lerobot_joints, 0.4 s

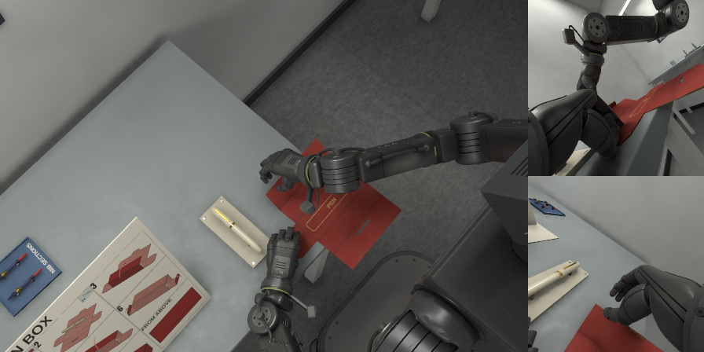R joints 25 11 -58 103 -3 -72 62, 470 67 71, 10 23 -97, 99 8 12, 19, tips 13 24 105, 18 55 105, 3 55 106, -10 56 102, -23 58 92. L joints -11 38 -28 95 -40 35 67, 369 108 7, 31 -65 -69, -42 56 -71, 0, tips 18 -37 67, 14 -43 105, 5 -37 62, -9 -34 56, -19 -33 50. Torso joints 783. Base. Camera 162 405 1467, 23 -23 -95, -74 -68 -1
{"right_j1.pos": 25.4, "right_j2.pos": 10.9, "right_j3.pos": -58.5, "right_j4.pos": 102.5, "right_j5.pos": -3.3, "right_j6.pos": -72.1, "right_j7.pos": 62.3, "right_grip.pos": 24, "right_thumb_x.pos": 12.9, "right_thumb_y.pos": 23.6, "right_thumb_z.pos": 104.5, "right_index_x.pos": 17.6, "right_index_y.pos": 55.3, "right_index_z.pos": 105.4, "right_middle_x.pos": 3.3, "right_middle_y.pos": 55.3, "right_middle_z.pos": 105.6, "right_ring_x.pos": -10.5, "right_ring_y.pos": 56.1, "right_ring_z.pos": 102.4, "right_little_x.pos": -23.3, "right_little_y.pos": 57.6, "right_little_z.pos": 92.1, "left_j1.pos": -11.0, "left_j2.pos": 38.2, "left_j3.pos": -28.2, "left_j4.pos": 95.4, "left_j5.pos": -40.4, "left_j6.pos": 34.6, "left_j7.pos": 66.6, "left_grip.pos": 0, "left_thumb_x.pos": 17.8, "left_thumb_y.pos": -37.2, "left_thumb_z.pos": 67.4, "left_index_x.pos": 14.2, "left_index_y.pos": -42.6, "left_index_z.pos": 105.2, "left_middle_x.pos": 5.0, "left_middle_y.pos": -36.8, "left_middle_z.pos": 62.4, "left_ring_x.pos": -8.6, "left_ring_y.pos": -33.7, "left_ring_z.pos": 55.6, "left_little_x.pos": -18.8, "left_little_y.pos": -32.7, "left_little_z.pos": 50.0, "t1.pos": 783.4, "forward.pos": 0.0, "left.pos": 0.0, "turn_left.pos": 0.0}

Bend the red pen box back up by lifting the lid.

{"right_j1.pos": 25.5, "right_j2.pos": 10.7, "right_j3.pos": -58.2, "right_j4.pos": 101.1, "right_j5.pos": -1.7, "right_j6.pos": -71.6, "right_j7.pos": 61.9, "right_grip.pos": 23, "right_thumb_x.pos": 13.0, "right_thumb_y.pos": 23.7, "right_thumb_z.pos": 104.6, "right_index_x.pos": 17.5, "right_index_y.pos": 54.6, "right_index_z.pos": 105.7, "right_middle_x.pos": 3.3, "right_middle_y.pos": 55.4, "right_middle_z.pos": 105.7, "right_ring_x.pos": -10.5, "right_ring_y.pos": 56.0, "right_ring_z.pos": 102.4, "right_little_x.pos": -23.1, "right_little_y.pos": 57.9, "right_little_z.pos": 92.0, "left_j1.pos": -10.6, "left_j2.pos": 37.8, "left_j3.pos": -28.5, "left_j4.pos": 94.6, "left_j5.pos": -40.7, "left_j6.pos": 34.5, "left_j7.pos": 66.4, "left_grip.pos": 0, "left_thumb_x.pos": 17.8, "left_thumb_y.pos": -36.5, "left_thumb_z.pos": 68.1, "left_index_x.pos": 15.1, "left_index_y.pos": -36.2, "left_index_z.pos": 103.2, "left_middle_x.pos": 4.9, "left_middle_y.pos": -36.8, "left_middle_z.pos": 62.3, "left_ring_x.pos": -8.6, "left_ring_y.pos": -33.7, "left_ring_z.pos": 56.0, "left_little_x.pos": -18.7, "left_little_y.pos": -32.7, "left_little_z.pos": 49.9, "t1.pos": 783.0, "forward.pos": 0.1, "left.pos": -0.1, "turn_left.pos": 0.0}
